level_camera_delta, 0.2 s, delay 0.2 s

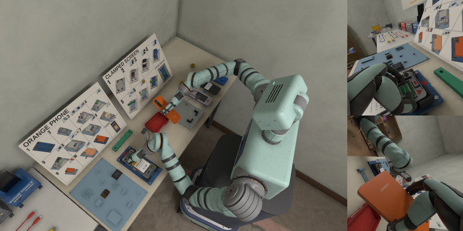R 35 958 620, -52 84 -13, -45 -41 -79, 69, tips 12 -1 104, 18 80 105, 4 81 105. L -138 1079 411, -41 85 32, 57 -3 82, 11, tips 15 -23 91, 15 -55 92, 5 -38 55. Base. Camera 1105, 6 85 52, 100 -7 0

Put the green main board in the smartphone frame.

R500500500500500500485t500520499i500484501m500493500 L500501500500500500505t500503500i500497500m500500500 B500500500
